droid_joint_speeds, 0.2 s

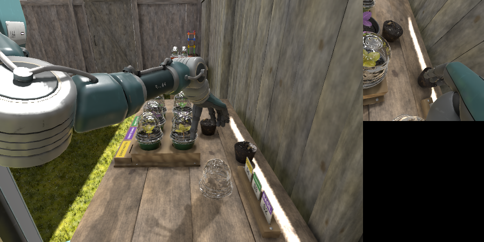R joints 40 50 -52 97 54 -52 10, 575 -179 179, 1 1 -100, 88 48 1, 96, tips 15 -16 121, 21 106 124, 4 107 125, -12 107 121, -28 105 102. Torso joints 853. Base. Camera 312 -680 470, 31 85 -43, 94 -35 -1

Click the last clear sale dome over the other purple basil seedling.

[-0.13, 0.12, 0.05, -0.42, 0.26, 0.33, -0.36, 0.00, 0.000, 0.021, 0.011, 0.000, 0.001, 0.007, -0.005, -0.013, 0.007, 0.000, 0.000, 0.000, 0.000, 0.000, 0.000, 0.000, 0.000, 0.000, 0.00]
